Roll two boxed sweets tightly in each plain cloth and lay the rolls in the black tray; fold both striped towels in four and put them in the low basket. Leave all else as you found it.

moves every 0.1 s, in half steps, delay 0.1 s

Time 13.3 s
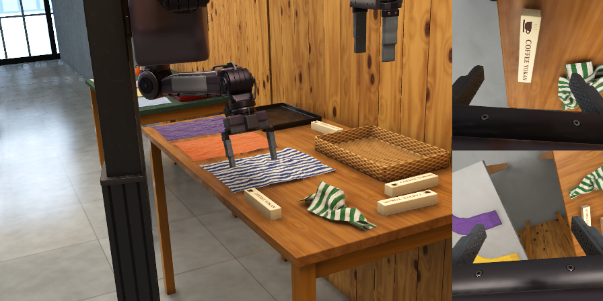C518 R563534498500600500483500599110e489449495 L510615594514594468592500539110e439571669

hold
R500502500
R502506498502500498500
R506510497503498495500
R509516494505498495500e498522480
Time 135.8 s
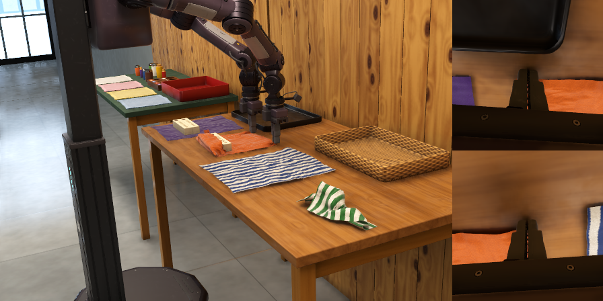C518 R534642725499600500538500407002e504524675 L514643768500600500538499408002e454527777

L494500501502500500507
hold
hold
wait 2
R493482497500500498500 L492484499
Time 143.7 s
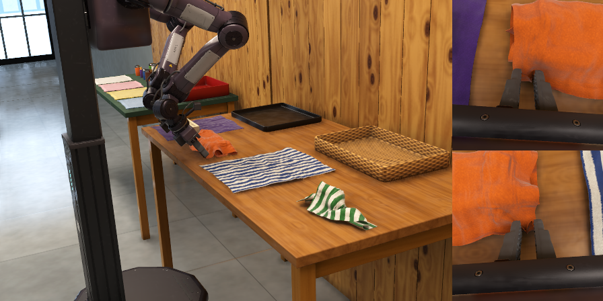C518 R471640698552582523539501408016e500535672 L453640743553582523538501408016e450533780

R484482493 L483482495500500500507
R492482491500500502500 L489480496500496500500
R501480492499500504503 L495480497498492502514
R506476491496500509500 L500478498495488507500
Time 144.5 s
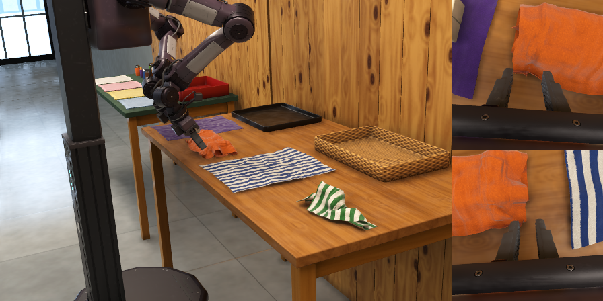C518 R470632693545587520539501408020e505527666 L451631740543587525551500414037e434544793

R506486487494502511500e518458466 L503484495495482505500e354578504
R506488489496500509500e515468461 L505484503499484504500e370562481
R508488488496500511503e512466457 L504486501497482505506e395550460
R511488484494500513500e513464449 L508488497495478505500e406546444
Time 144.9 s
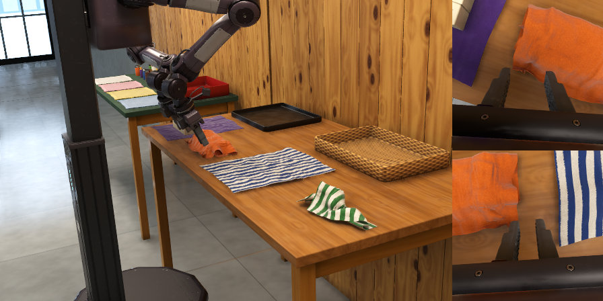C518 R472628690537592516538501408020e509517661 L451629740534590527562500422044e404561793

R513488481495500515500e510462443 L509490494493474507505e422536439
R515490481495500515500e506466442 L509494494493474507500e448522449
R516492479494500513500e502470445 L511496494492474503505e470514461
R519494480494500513500e498476443 L513498492492472501500e484512466
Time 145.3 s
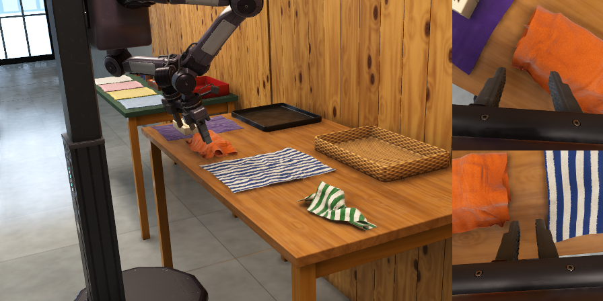C518 R475626686526596511538501408020e511509649 L453627739522594528576501436055e386569780

R521494480495500515500e494480436 L515498491492472503505e488510466
R520494478495500515500e490486435 L515498491492472503500e493510461
R522496476494500513500e487494437 L516498489492470501505e499510460
R522496478494500513500e484498444 L518498489490470500500e503510461
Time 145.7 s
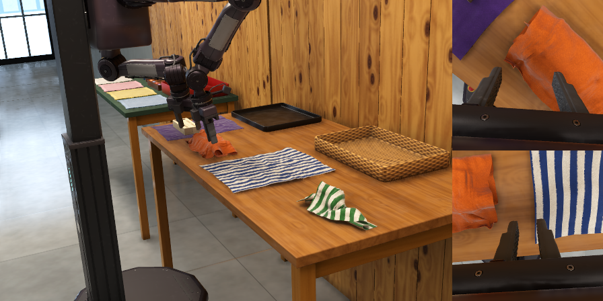C518 R480625682515599507538501408023e510505636 L457627738513596526588500453065e383571771

R520496478494500513500e482500448 L519500491490470500505
R521496480494500511500e484504454 L521498490490470500500
R517496483494500509500e487506464 L521498490490470500505
R516496485496500509500e489502476 L521500490490470500500
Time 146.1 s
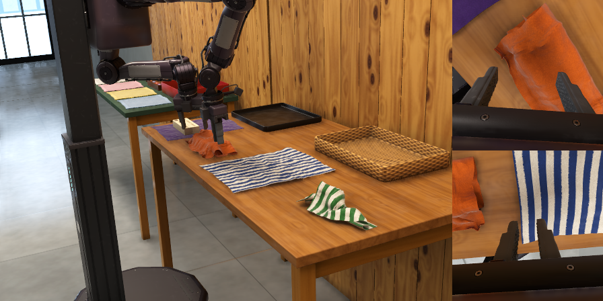C518 R485624677505600503538501408023e507505624 L461626735507598521597498475075e384573763

R510496488498500509500e491500483 L523500490490470500505
R505498495 L523498490489470498500
L521498490489470498505
L521498490490472500500
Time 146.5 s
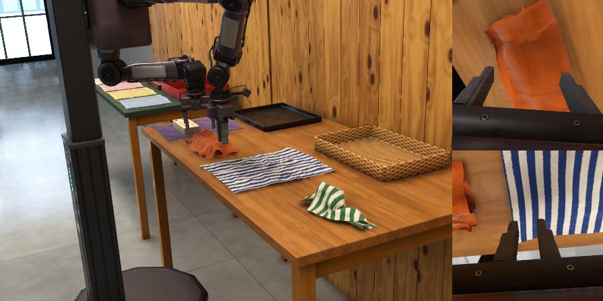C518 R488623674500600501538501408023e505505619 L467627732503599514600497499085e386574757

R496498501 L521498490490474500505
L519498491492474499500
R498498500 L519498491492476499505
L517500491492476499500
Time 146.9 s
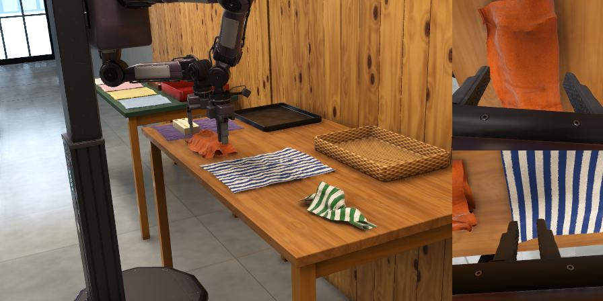C518 R488623674500600501538501408023e505505619 L471627731501600508598498517095e389574752

L515500491492478499504
L513500494494480499500
L509498496494484499500
hold
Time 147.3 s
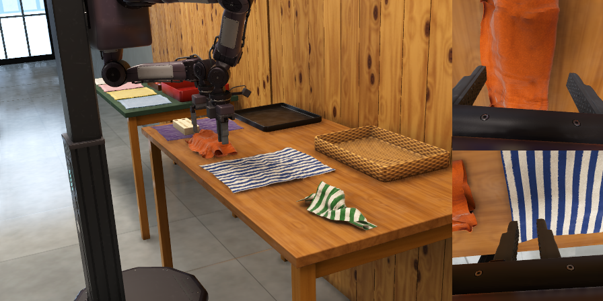C518 R488623674500600501538501408023e505505619 L475627728500600502594500535104e392574749

hold
hold
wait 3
R496500503
hold
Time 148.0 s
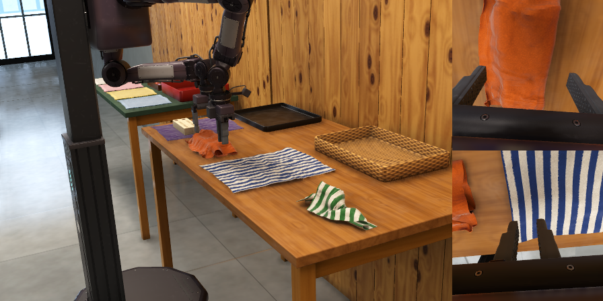C518 R488623674500600501538501408023e505505619 L476626728500600500592500539104e392574748

R498500500
hold
L496500501
L494512501
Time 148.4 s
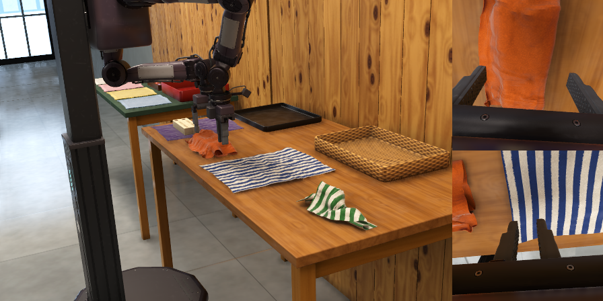C518 R488624674500600501538501408023e505505620 L476626728500600500592500539104e392574748

L494528499
L494536499
L494536501
L496532501
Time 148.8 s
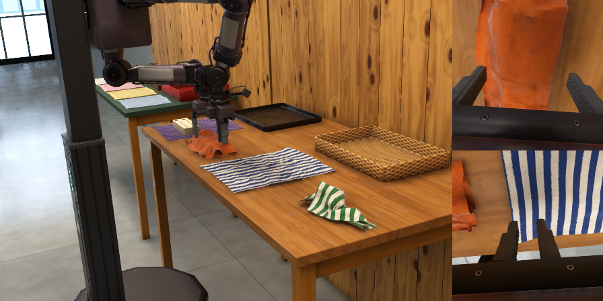C518 R488624674500600501538501408023e505505620 L475632728500600500592500539104e392574751

L498526498
L496522499
L496520501
L498518502
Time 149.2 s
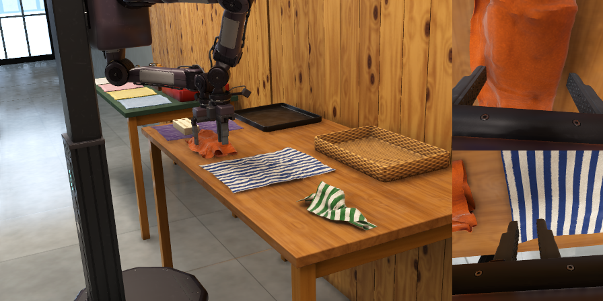C518 R488624674500600501538501408023e505505619 L475639728500600500592500539104e393574756

L498514502
L498508500
hold
hold
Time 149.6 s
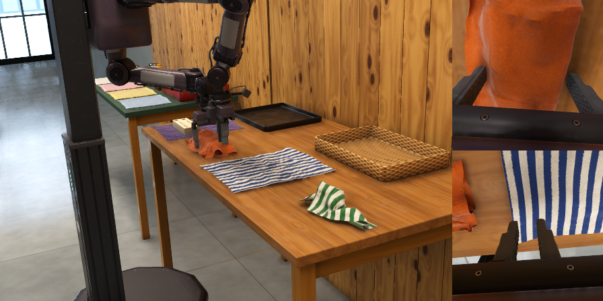C518 R488624674500600501538501408023e505505619 L475642728500600500592500539104e394574757

L498498500500500500497
hold
L500500502
L500500502500500500497
L498498502500500500497
hold
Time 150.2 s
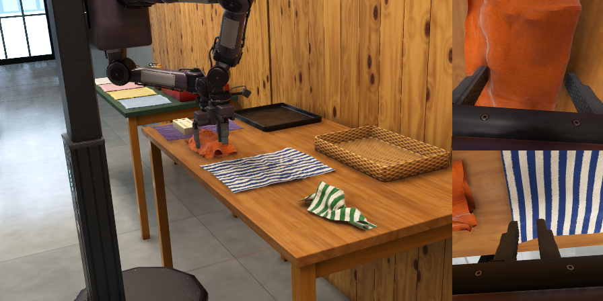C518 R488624674500600501538501408023e505505619 L476642728500600500592500539097e394574757

L496500501500500500497
L498500500
L498498500500500500496
L498498500
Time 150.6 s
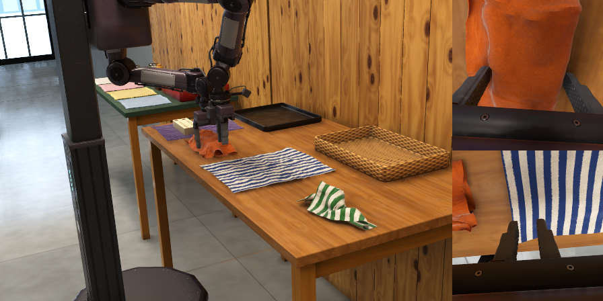C518 R488624674500600501538501408023e505505619 L476642728500600500592500539090e394574757

hold
L498500500500500498497
hold
L498498502500500500497
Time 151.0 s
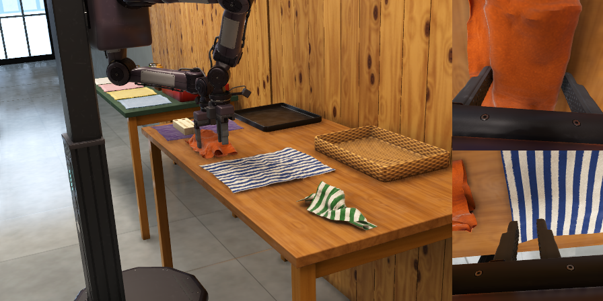C518 R488624674500600501538501408023e505505619 L475642728500600500592500539088e394574757

hold
L498498500500500500497
L498500500
L498500500500500500497
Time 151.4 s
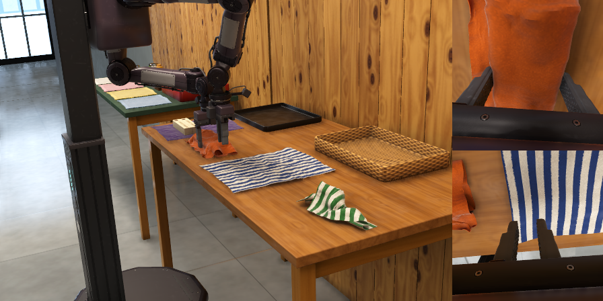C518 R488624674500600501538501408023e505505619 L476642728500600500592500539082e394574757

hold
L498498502500500500497
hold
L500498500500500500497
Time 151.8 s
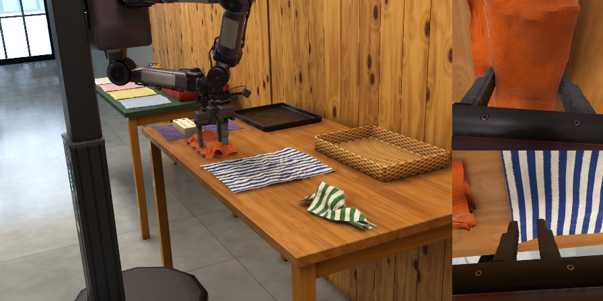C518 R488624674500600501538501408023e505505619 L476642728500600500592500539076e394574757

hold
L498500500500500498497
hold
L496498503500500500500
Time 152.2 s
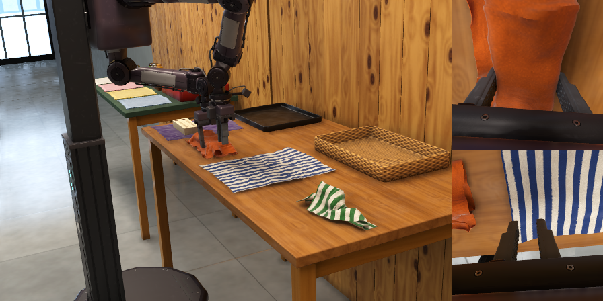C518 R488624674500600501538501408023e505505619 L476642728500600500592500539070e395574757

hold
L498500500500500500497
hold
L498500500500500500497
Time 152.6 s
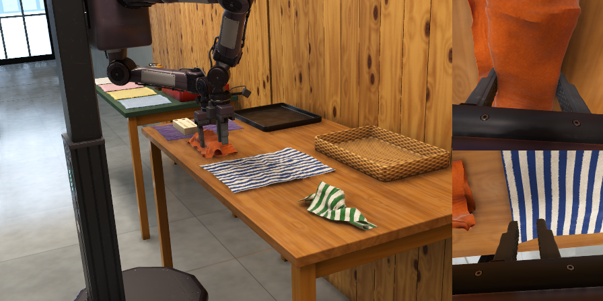C518 R488624674500600501538501408023e505505619 L476642728500600500592500540068e394574757

hold
L498500500500500500497
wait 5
L500490500
L500478502
L502470502500500500497
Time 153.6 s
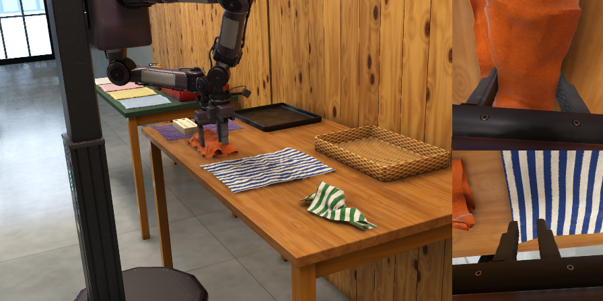C518 R488624674500600501538501408023e505505619 L476640728500600500592500540067e394574757

L501466504
L502464502
L503466506
L510470512
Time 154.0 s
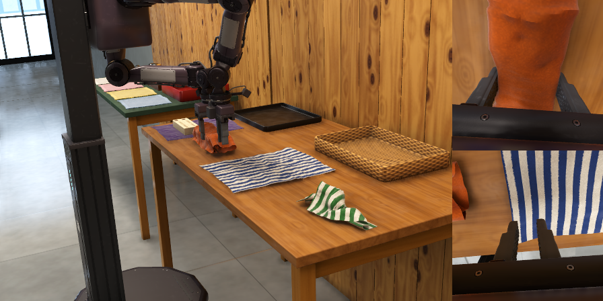C518 R488624674500600501538501408023e505505619 L477635728500600500592500540067e394574753

L518474519
L528476529
L538476540
L544478549
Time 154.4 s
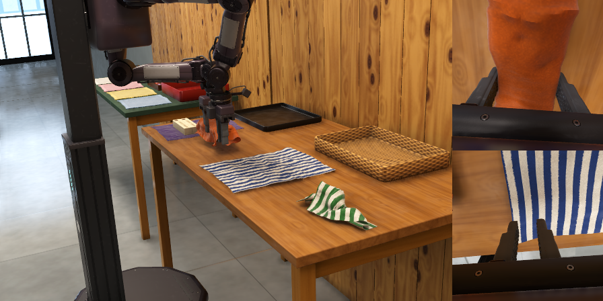C518 R488624674500600501538501408023e505505619 L482629734500600500592500540067e396573750

L544480553
L542484553
L540488554500500498500
L533494557
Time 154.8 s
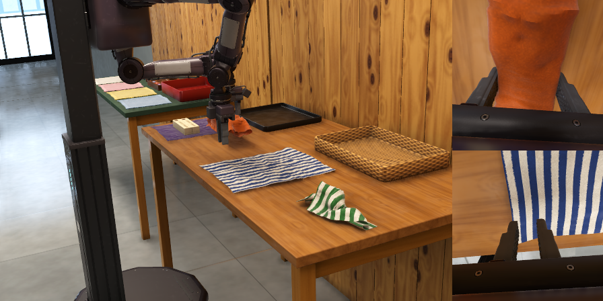C518 R488624674500600501538501408023e505505619 L492625745499600500592500540067e405572750

L529496558502500498500
L526496562501500496500
L523496569503498495500
L522496573503498493500
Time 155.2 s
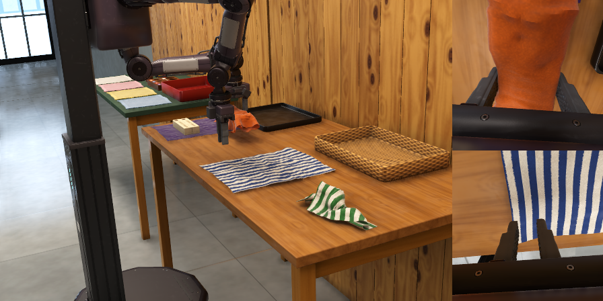C518 R488624674500600501538501408023e505505619 L498625757501600500592499540067e411571754

L520496578502500491500
L519498580502500491500
L517496580504498491500
L517496580504498491500
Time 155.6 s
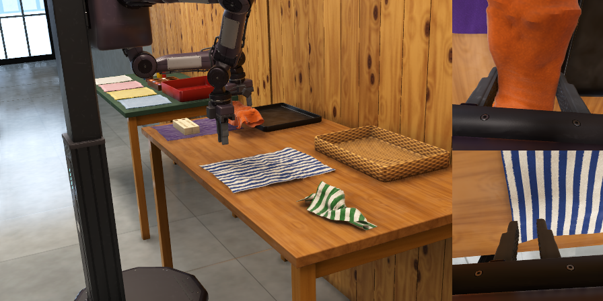C518 R488624674500600501538501408023e505505619 L504625776507600503591493540067e414569762

L514496579504498491500
L512496577504498491500
L512496575502498491500
L511496571503500493500
